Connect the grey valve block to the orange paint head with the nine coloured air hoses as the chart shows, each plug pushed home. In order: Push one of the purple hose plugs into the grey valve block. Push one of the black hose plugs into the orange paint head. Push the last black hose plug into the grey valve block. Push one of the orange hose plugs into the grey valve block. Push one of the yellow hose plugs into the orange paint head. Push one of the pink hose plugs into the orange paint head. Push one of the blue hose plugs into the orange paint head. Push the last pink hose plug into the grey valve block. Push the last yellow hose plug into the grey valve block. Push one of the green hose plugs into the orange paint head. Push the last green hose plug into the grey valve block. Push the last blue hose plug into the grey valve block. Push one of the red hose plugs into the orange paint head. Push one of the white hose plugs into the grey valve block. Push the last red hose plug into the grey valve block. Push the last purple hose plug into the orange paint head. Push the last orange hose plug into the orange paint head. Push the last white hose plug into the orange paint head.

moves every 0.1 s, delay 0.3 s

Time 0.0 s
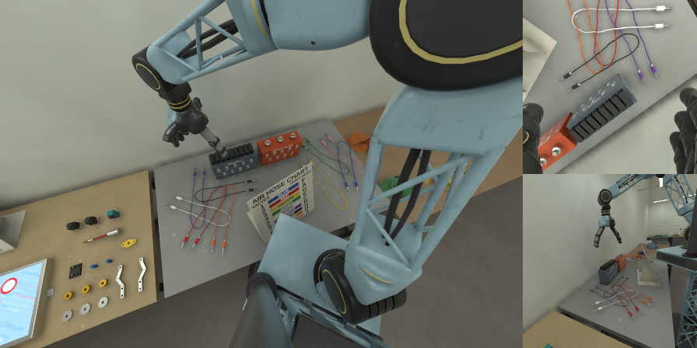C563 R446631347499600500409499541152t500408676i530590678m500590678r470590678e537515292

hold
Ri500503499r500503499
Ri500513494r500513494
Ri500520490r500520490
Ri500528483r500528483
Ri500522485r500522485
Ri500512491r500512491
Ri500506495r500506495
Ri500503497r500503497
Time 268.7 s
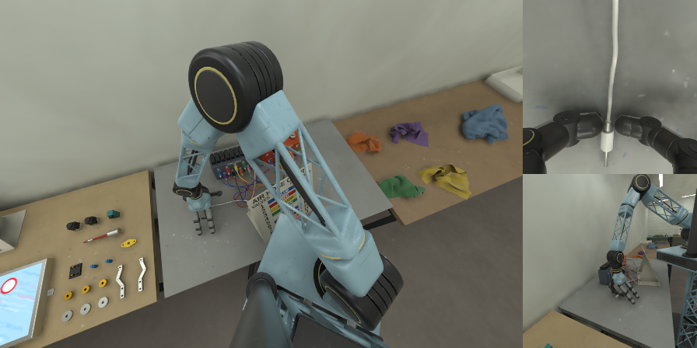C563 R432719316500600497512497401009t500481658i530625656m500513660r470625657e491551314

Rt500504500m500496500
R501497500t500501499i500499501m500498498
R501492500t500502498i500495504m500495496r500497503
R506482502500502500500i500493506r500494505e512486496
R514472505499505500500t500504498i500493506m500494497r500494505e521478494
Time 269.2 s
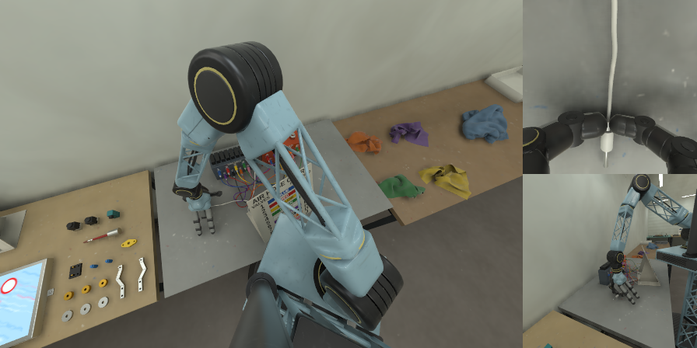C563 R432719316500600497512497401001t500485659i530625656m500509661r470625657e491550314

R526462510499509499500i500492506m500493497r500494505e534470494
R536458515499513498500t500505498i500492506r500492506
R544458519499516498500t500505497i500492506m500492496r500492506
R548461521498518498500t500506497i500492505m500491495r500493505
R550465522497519498500i500492505m500490494r500493505
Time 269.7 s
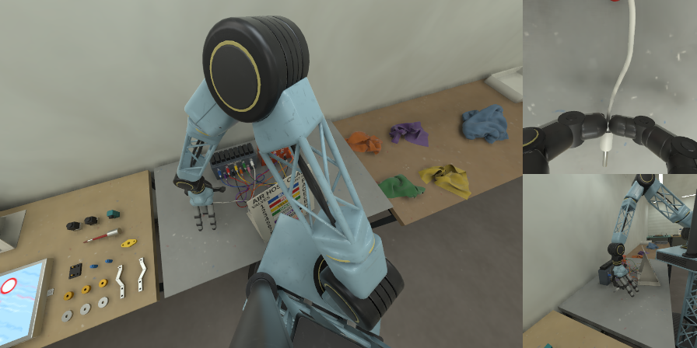C563 R441704319501600496500496400000t500485658i530614665m500509660r470616664e504538311

R551468524497520497500i500492505r500493504
R553473526497520497500t500506496i500492505m500490494
R554477527497520497500i500493504r500496502
R555482529497520498500i500496502r500494503
R556486531496521498500e531490497
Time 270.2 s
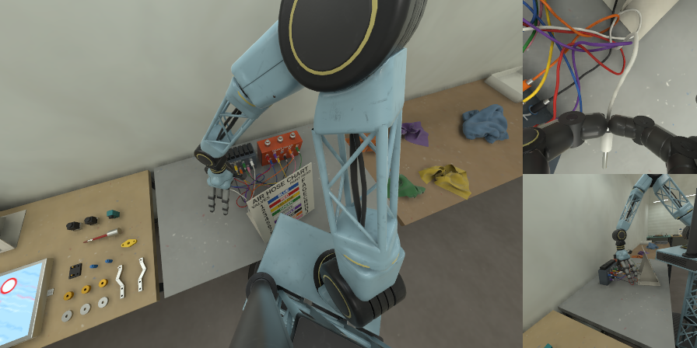C563 R466686331502600492467493406000t500485658i530603673m500508660r470605672e528524306

R556491532496521498500i500498501r500494503e528494500
R557494532497520498500
R557496531497520499500r500496502
R557495530497521499500
R558497530497522499500
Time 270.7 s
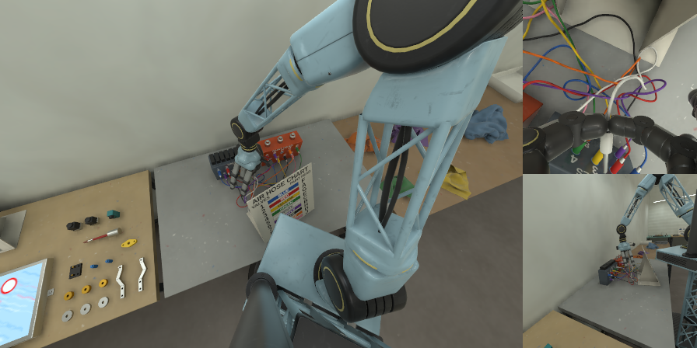C563 R495680346500599486436489424000t500486658i530598675m500508660r470598675e545520305

R558499530497522499500
R557507527496522500500
R552517525495520501500
R536532517496513501500
R518543509497506501500e507526535
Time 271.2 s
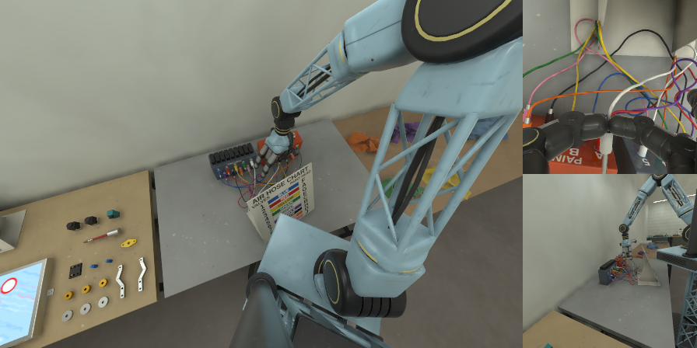C563 R525679361494598481412486455000t500486658i530597676m500508660r470596676e560521309

R505541503499501500500e500524530
R501530501500499500500e498518521
R501515500e498508510
R500505499e498502503
Re499500500
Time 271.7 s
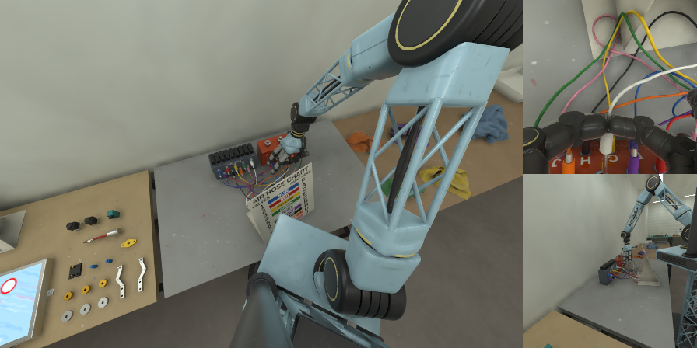C563 R535697366490597476407482467000t500486658i530597676m500508660r470596676e565533323

hold
hold
R499500505500499502500
R498500509500498504500
R499500510
R499499507
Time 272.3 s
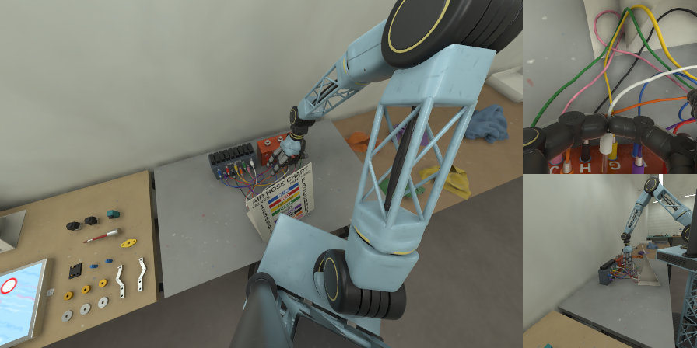C563 R534698366490597477408482466000t500486658i530597676m500508660r470596676e565534325

R497500506502499502500
R498501506504497502500
R499500505509495501500
R498499504514493500500
R497498502517492500500
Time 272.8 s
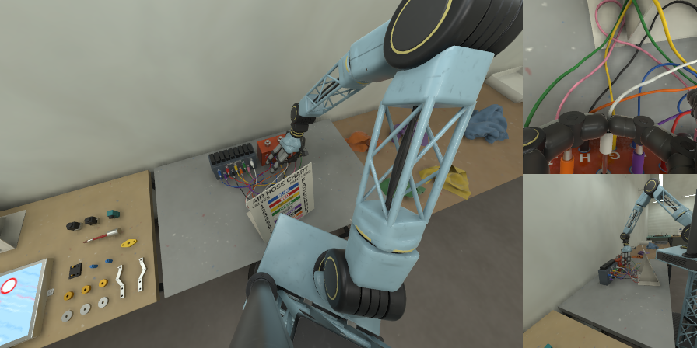C563 R534699370486596478409478464000t500486658i530597676m500508660r470596676e568535326

R498499502517491499500
R499499502516492498500
R498499503514493497500
R497499504512494496500
R497499505511494496500
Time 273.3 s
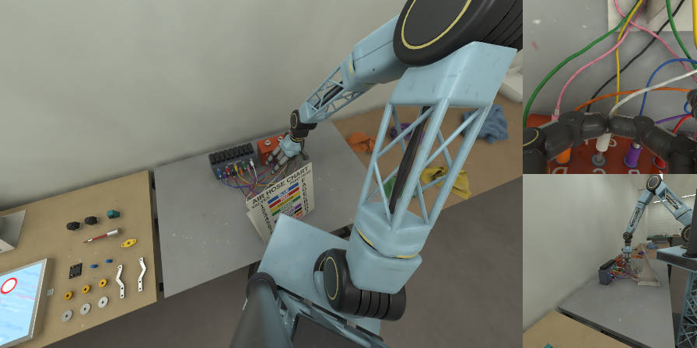C563 R532699372488599500415490448000t500485659i530597676m500508660r470596676e564529319

R497499505507496497500
hold
hold
hold
R499499504503496500500
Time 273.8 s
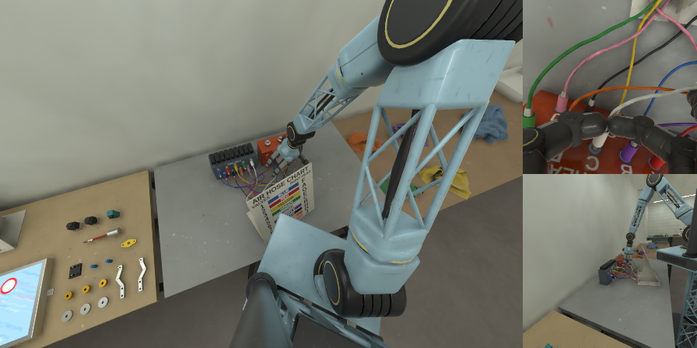C563 R532699374493598516420504441000t500484659i530597676m500508659r470596676e555526316

R498499506506493499500
R497499508507492499500
R496499510507493500500
R495499512506494499500
R494499514505495498500
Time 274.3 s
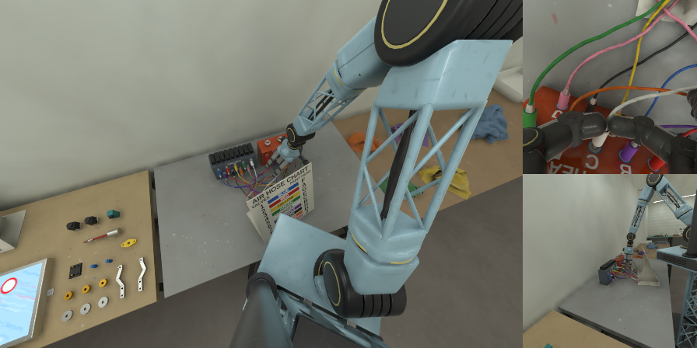C563 R532699375492598520423507436000t500484659i530597676m500508659r470596676e552526315

R494498513503497498500
R496498511502498499500
R496498510
R496498509
R497498504
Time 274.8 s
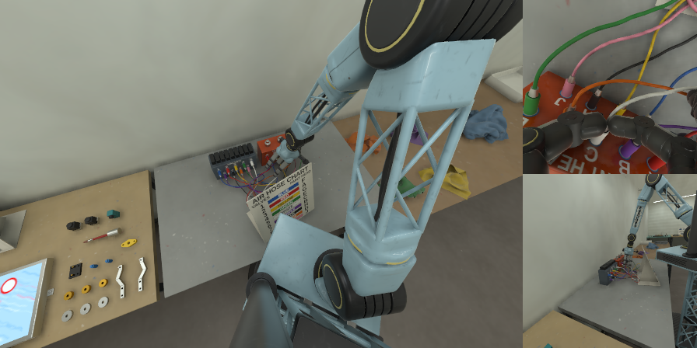C563 R531699377493596526428513432001t500484659i530597676m500508659r470596676e548526315

R499498498
R500498497
hold
hold
Rt500507495i500502499m500492496r500502499
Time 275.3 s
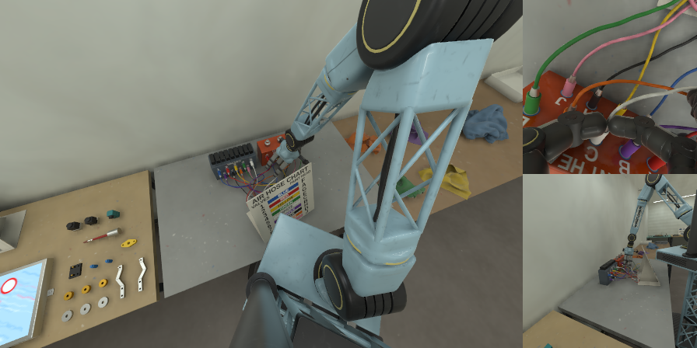C563 R531699376493596527428514432001t500484660i530597676m500508659r470596676e548525314

Rt500501497i500513492m500501498r500513493
Rt500495498i500517490m500511500r500521487
Rt500493499i500522485m500514501r500519488
Rt500493500i500516489m500515502r500516489
Rt500495499i500511491m500507501r500511491
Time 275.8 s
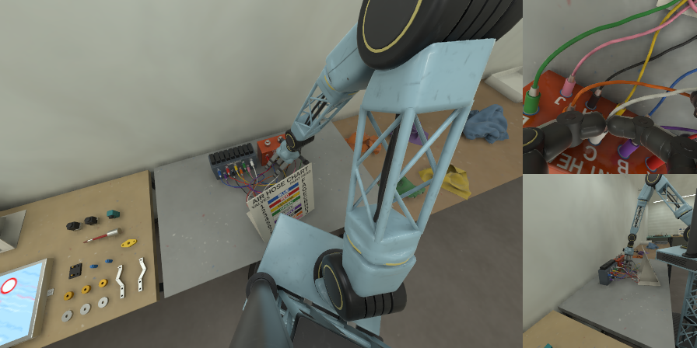C563 R531699376493596527429514431004t500482659i530607670m500509658r470607670e548525314

Rt500498499m500502500
hold
R500500500i500503497
hold
R501492497497505497500
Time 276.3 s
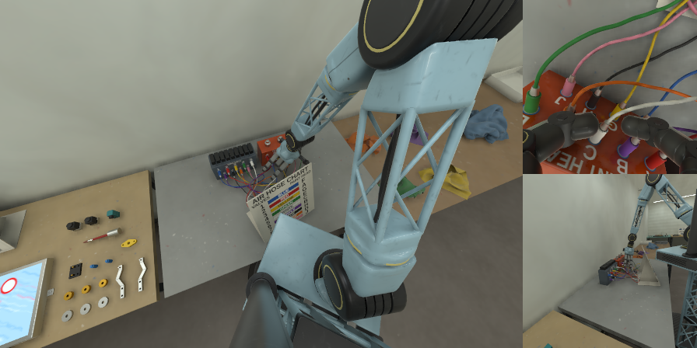C563 R531698376493596527429514431023t500476658i530622660m500522660r470624657e548525314

R503478493491513493500i500504496
R502465490487519490500e482485473
R502460492485521490500e489487477
R502459495484521491500e493492485
R503454498484519493500
R508446499485515496500
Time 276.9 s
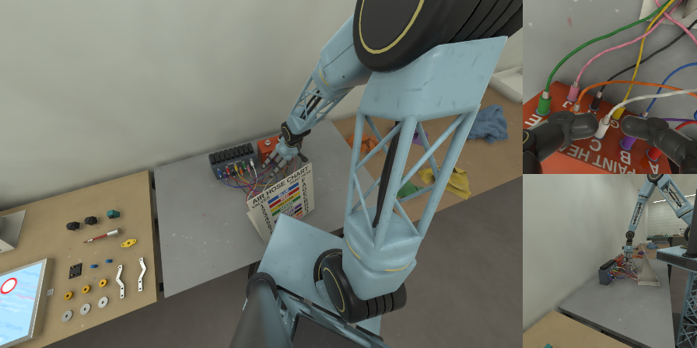C563 R532689373506599515419513443023t500476658i530622659m500522660r470624657e543520305

R521446501489511499500
R542461502495506501500
R558480504499502503500
R567493504501501503500i500503497
R569499504502501503500
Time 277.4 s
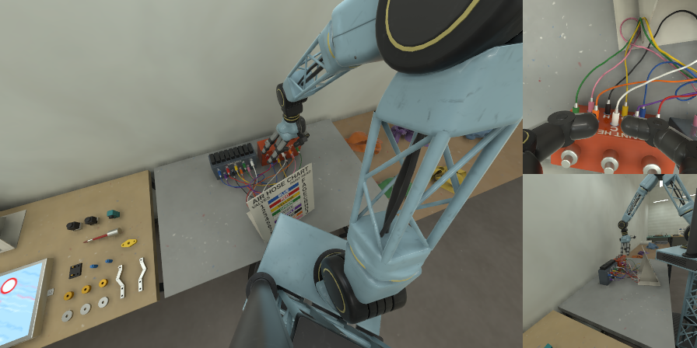C563 R538665372513599491407509464023t500476658i530622659m500522660r470624657e548515296

R568502503503500503500i500504496e523499498
R568503503504500503500
R568503504504500503500i500503497
R567503504503501503500
R562503503503501503500
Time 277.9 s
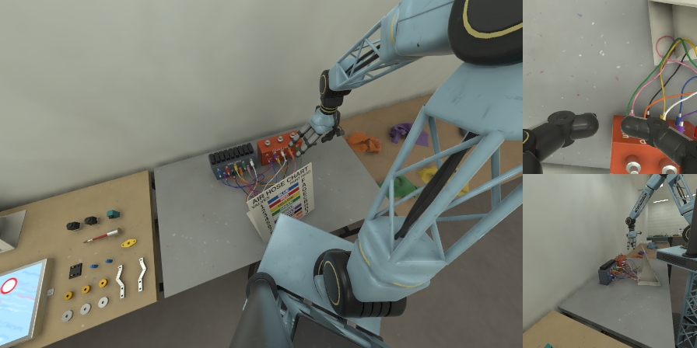C563 R572662374507600494407504465023t500476658i530621660m500522660r470624657e562513294

R553503503503500503500
R541501502503500502500i500503497
R527501501
R513500501501500500500
Ri500503497
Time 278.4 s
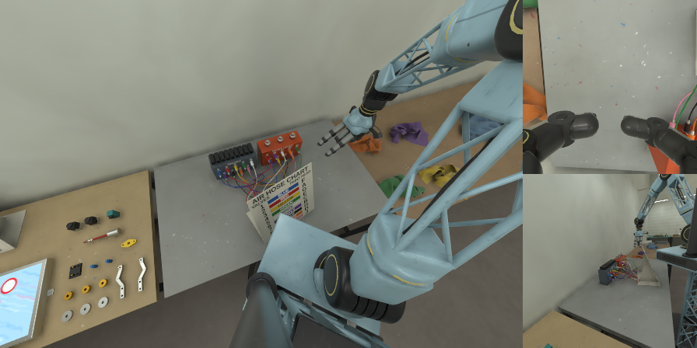C563 R603664375501600499406500465023t500476658i530620661m500522660r470624657e576516296

hold
Ri500503497
Ri500503497
Ri500503497
hold
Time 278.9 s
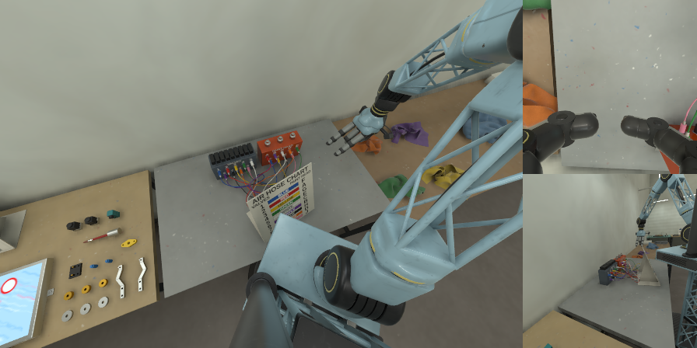C563 R608664376500600500406500466023t500476658i530618663m500522660r470624657e577516296

Ri500505496
hold
hold
Ri500505496
Ri500505496
hold
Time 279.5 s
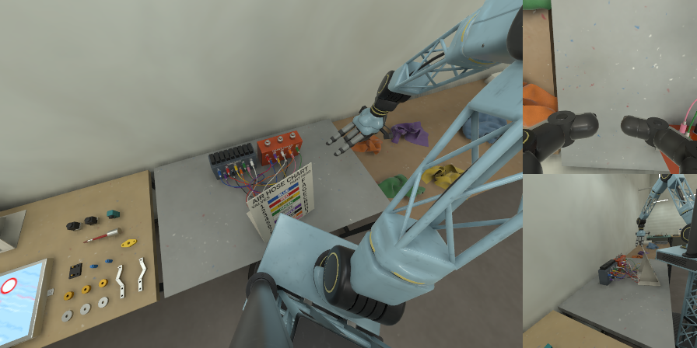C563 R608664376500600500406500466023t500476658i530619662m500522660r470624657e577516296

hold
Ri500502498
hold
hold
hold
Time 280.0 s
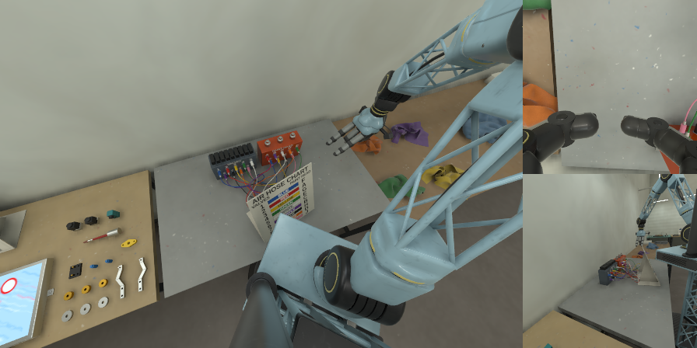C563 R608664376500600500406500466023t500476658i530623659m500522660r470624657e577516296

hold
hold
hold
hold
hold
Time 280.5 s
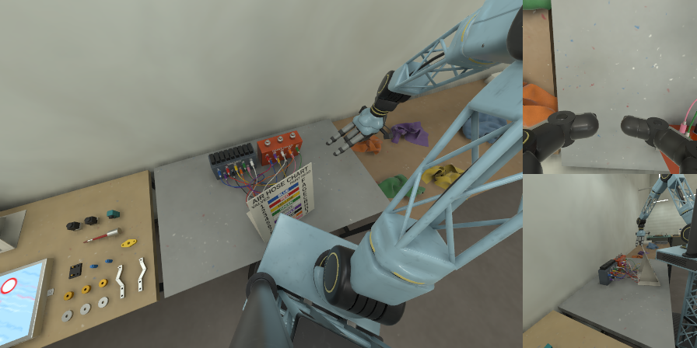C563 R608664376500600500406500466023t500476658i530623659m500522660r470624657e577516296

done
